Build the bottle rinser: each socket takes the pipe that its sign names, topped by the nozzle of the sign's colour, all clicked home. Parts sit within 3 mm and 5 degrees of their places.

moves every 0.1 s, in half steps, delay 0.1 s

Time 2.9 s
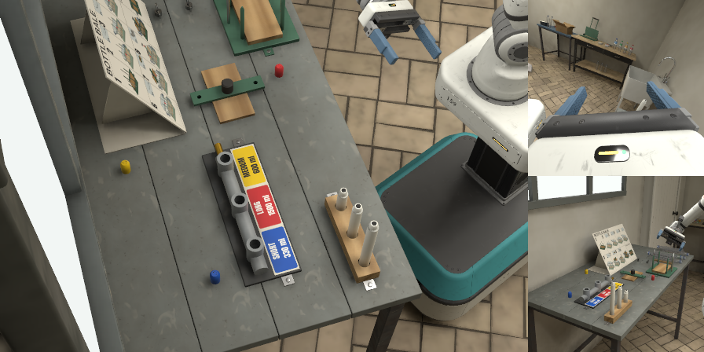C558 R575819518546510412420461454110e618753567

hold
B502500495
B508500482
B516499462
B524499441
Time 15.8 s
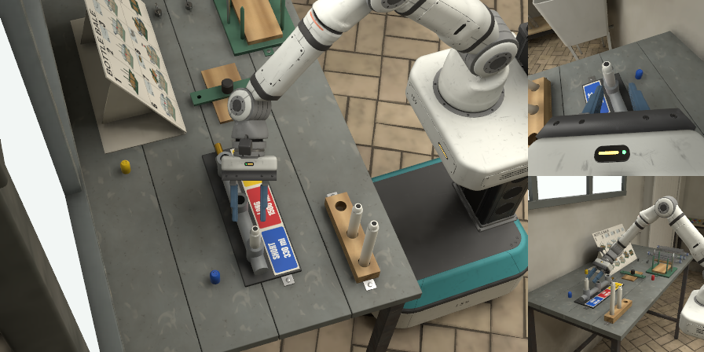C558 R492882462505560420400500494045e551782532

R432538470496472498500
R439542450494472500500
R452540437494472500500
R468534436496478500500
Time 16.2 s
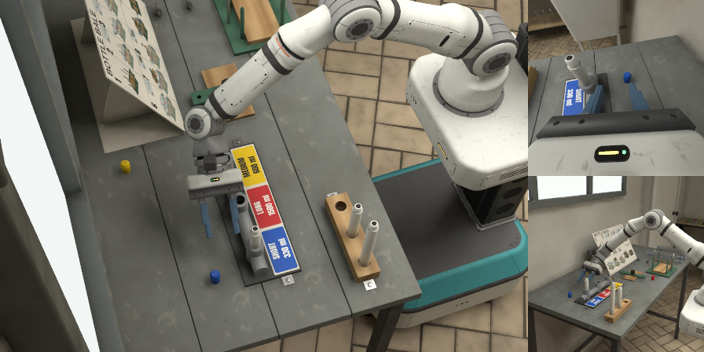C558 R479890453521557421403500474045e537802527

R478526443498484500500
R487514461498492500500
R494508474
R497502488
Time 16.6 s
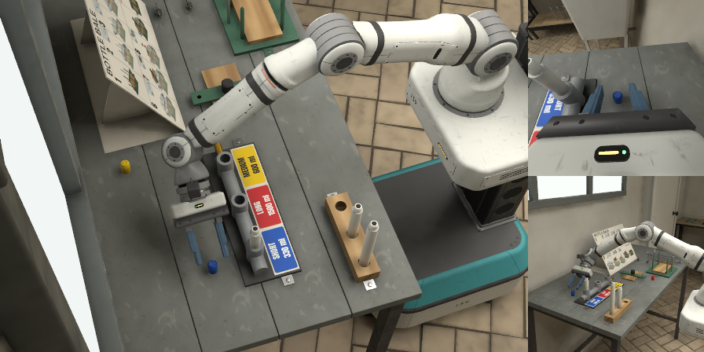C558 R476894444528556422406500467045e533814522

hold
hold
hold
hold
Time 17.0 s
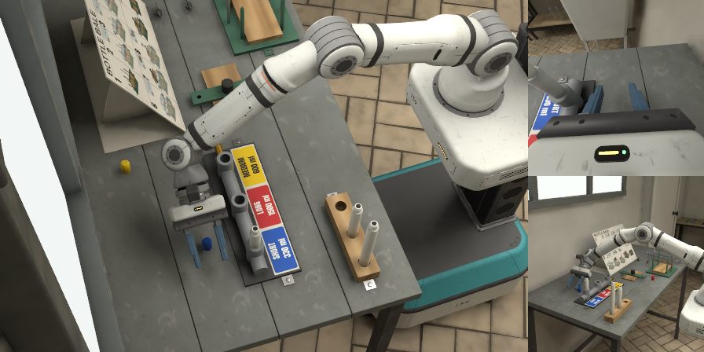C558 R476895444527556422406500467045e533814521

R499496508
R497492518
R492486537
R487486551
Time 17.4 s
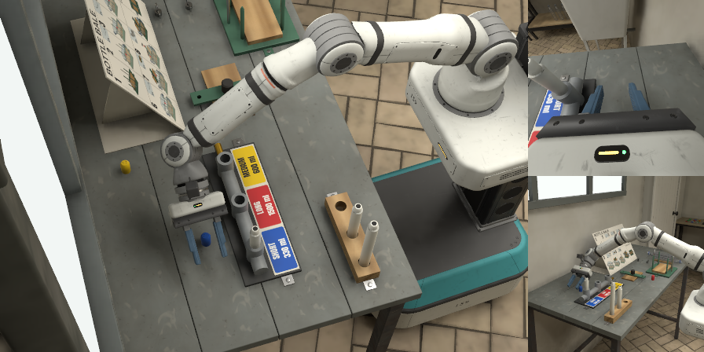C558 R475893447527556422406500467045e533813523

R484496557
R486508557
R491512543
R494510528
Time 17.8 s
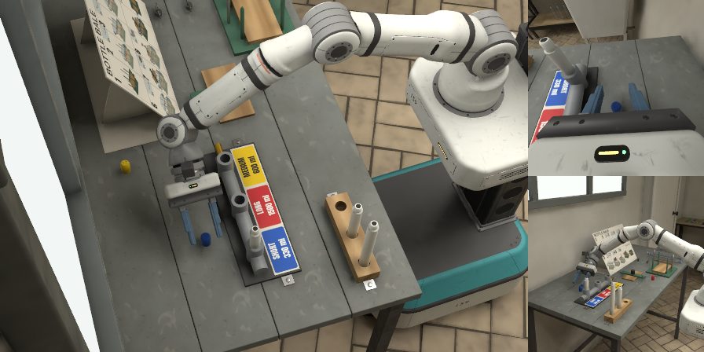C558 R472894458527556422405500467045e531812529

R497506510
hold
R500500500
hold
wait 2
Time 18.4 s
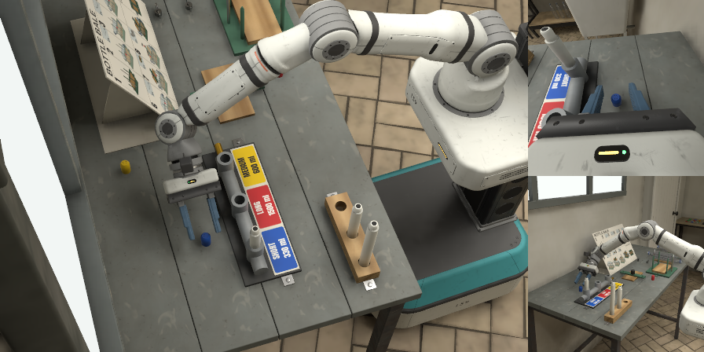C558 R472894460527556422406500467045e531813530

R500506506
R501516510
R502532506
R504540500
R504536496
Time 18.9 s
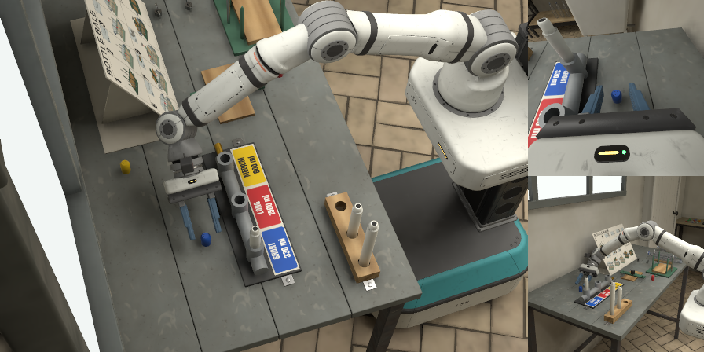C558 R472899461527556422406500467045e530815530

R502526498500500500460
R500514498500500502460
R500506498500500502460
R502500500500500500460
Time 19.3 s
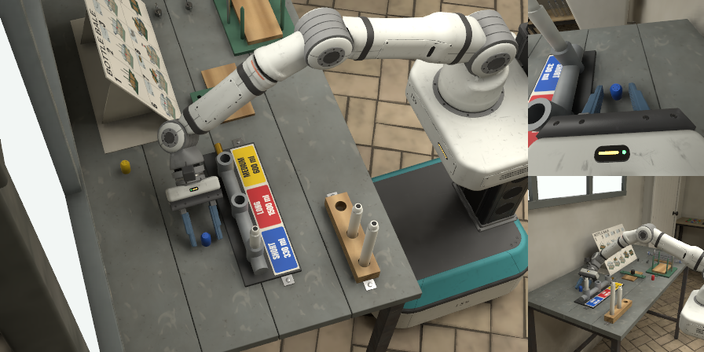C558 R472904460527556422406500467038e529818529

R502500500500500500466
hold
hold
hold
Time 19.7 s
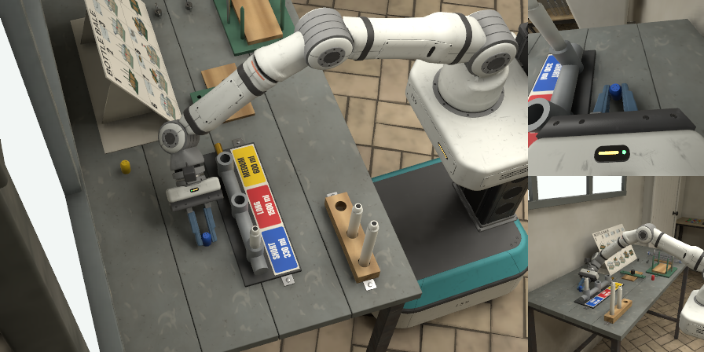C558 R472904460527556422406500467020e529818529

hold
R500490500
R502478502
R506458504500506500500
R512442505500514500500
